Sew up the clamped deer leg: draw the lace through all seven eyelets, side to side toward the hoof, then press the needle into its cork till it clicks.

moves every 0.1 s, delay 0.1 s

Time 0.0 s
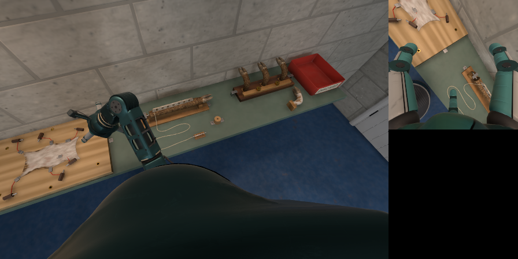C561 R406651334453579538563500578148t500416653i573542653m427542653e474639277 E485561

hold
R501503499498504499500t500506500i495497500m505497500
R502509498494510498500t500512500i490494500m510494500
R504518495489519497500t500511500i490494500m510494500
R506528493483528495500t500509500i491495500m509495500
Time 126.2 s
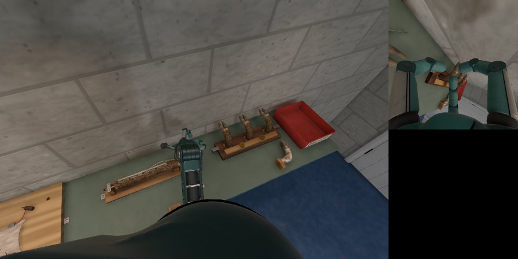C554 R494672358525555580567431527026t500476636i517510636m483510637e499650255 E517554

R504522499489544528500t500501500i499500500m501500500
R497521499489544529500t500503499i497498498m503498498
R489519501489544529500t500501501i503502501m497502501
R483516503488543530500
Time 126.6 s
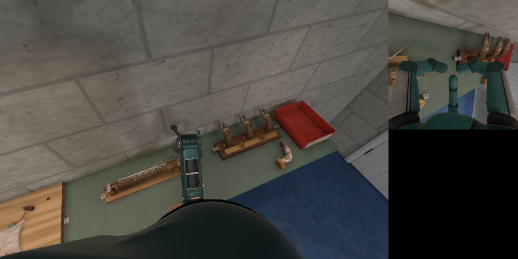C554 R497682357539580546592465482020t500479636i515508635m485508635e498647265 E517554

R476512505488541530500
R472508506489540529500i501501501
R472504507490534525500
R476502507493526520500
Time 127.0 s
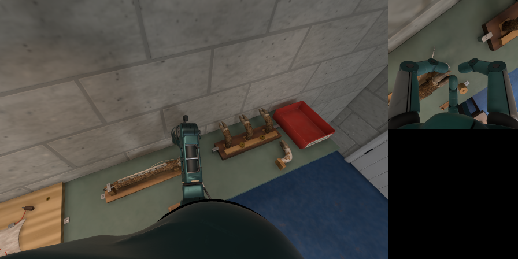C554 R487688358518598510573494432023t500480636i517510636m483510636e497643276 E517554

R485508506496515512500
R493516505499505505500
R498521505501501502500
R499522505502500501500
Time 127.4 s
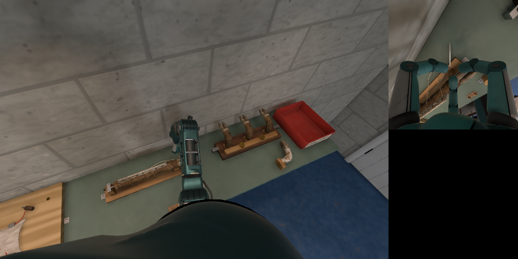C554 R479692360500600500555500416023t500480636i517510636m483510636e497641280 E517554

R499521504
R498520503
R499518502501500500500
R500517500
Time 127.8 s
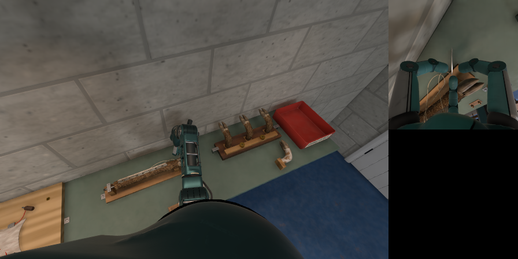C554 R479701362499600501555502416023t500480636i517510636m483510636e497641281 E517554

R500515500
R500513499
R500507500
R500503500
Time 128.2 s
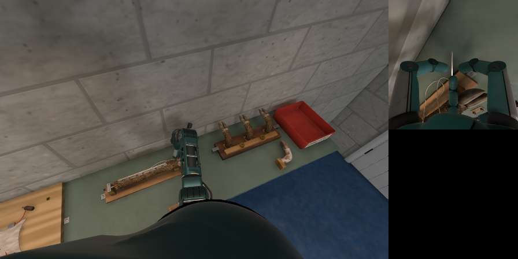C554 R479708362499600502555502416023t500480636i517510636m483510636e496641282 E517554

hold
hold
hold
R497502498500505500500
R493505497500511500500
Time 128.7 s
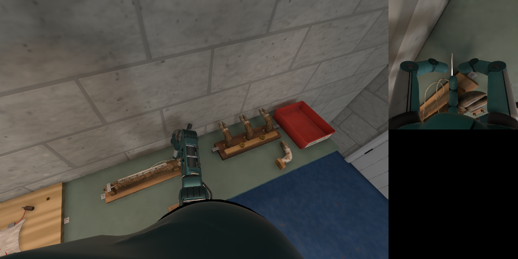C554 R479709362499600502555502416023t500480636i517510636m483510636e496641282 E517554

R490507495500515500500
R490508495500516500500
R493508497500511500500
R496508499500506500500
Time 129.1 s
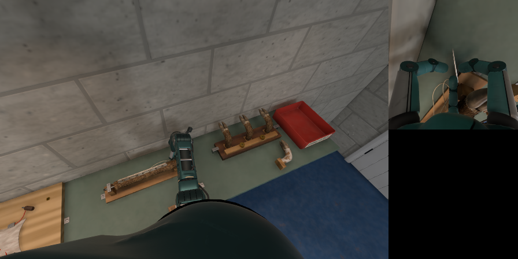C554 R475711361499600502538502407023t500480636i517510636m483510636e494642279 E517554

R499508500
R500508500
R500507500
R500506500
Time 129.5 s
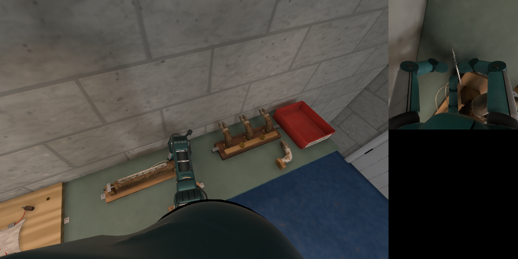C554 R474715360499600502533502405023t500480636i517510636m483510636e493641280 E517554

R500504500
hold
hold
hold
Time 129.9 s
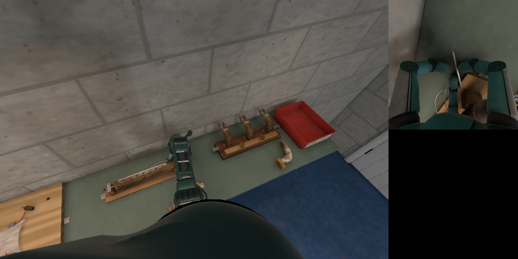C554 R474717360499600502533502406023t500480636i517510636m483510636e493641280 E517554

Rt500505500i496498500m504498500
hold
Rt500505500i496498500
Rt500504500i496498500m504498500
Rt500504500i496498500m504498500
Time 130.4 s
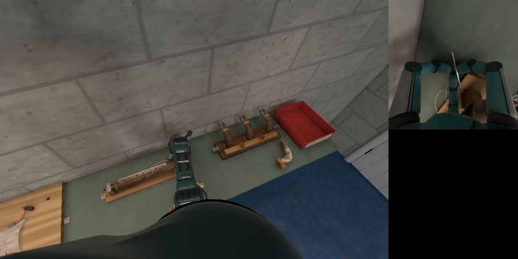C554 R474717360499600502533502406014t500486636i513508636m486508636e493641280 E517554

Rt500504500i498499500m504498500
Rt500504500i501500500m504498500
Rt500504500m504497500
Rt500505500m505497500
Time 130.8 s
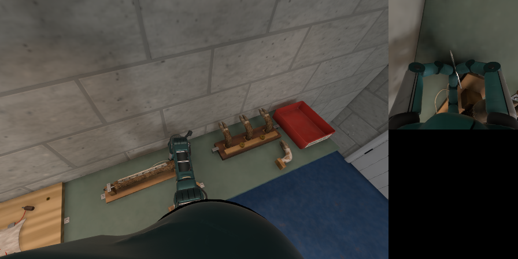C554 R474716360499600502533502406007t500491636i513507637m490506637e493641280 E517554

Rt500505500m505497500
Rt500505500m505497500
Rt500506499m506497498
Rm507496498
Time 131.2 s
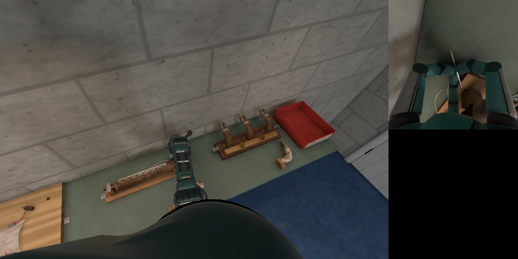C554 R474716360499600502533502406003t500494638i513508637m492504639e493641280 E517554

Rt500503498i498499499m504497497
Rt500505496i495497497m508496494
Rt500506495
Rt500505496i496498498m507496495
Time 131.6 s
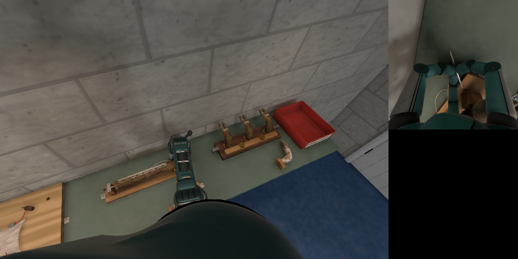C554 R474717360499600502533502406002t500495639i512507636m493504639e493641280 E517554

Rm507496495
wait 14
Ri496498498m508496494
R500499500
Rt500506496
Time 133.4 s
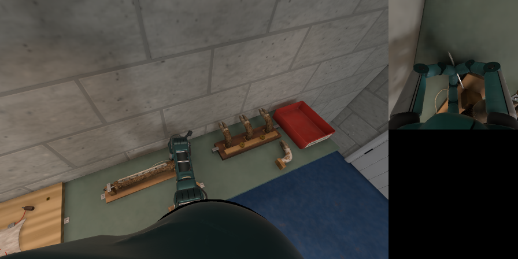C554 R474716360499600502533502406001t500495638i512507636m493504639e493641280 E517554

R500498500
hold
R500498500
R500498500
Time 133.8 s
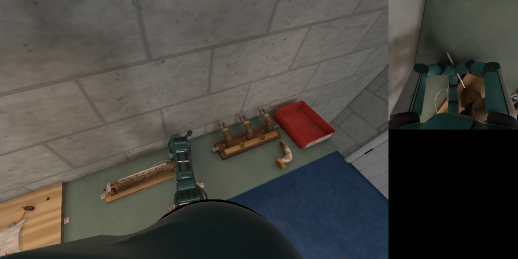C554 R474716360499600502533502406001t500495638i512507636m493504639e493641280 E517554

hold
hold
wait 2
R505499502500501500500
R511499504499502500500i496498497
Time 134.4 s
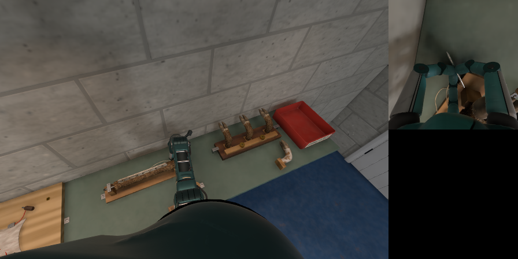C554 R474715360499600502533502406001t500495638i512507636m493504639e493641280 E517554

R514500506499503500500
R514500506499503499500
R514500506500503499500
R513500506500503500500
